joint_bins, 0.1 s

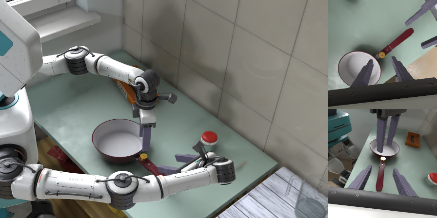R joints 90 30 -89 29 -37 108 -102, 553 -202 919, -30 77 -56, 94 35 -1, 70. L joints 100 -9 -83 51 -85 101 -130, 506 -78 922, 0 0 -100, -20 -98 0, 60. Torso joints 241. Base. Camera 58 -1187 2093, 32 69 -65, 93 -36 7

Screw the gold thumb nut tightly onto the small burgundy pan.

done
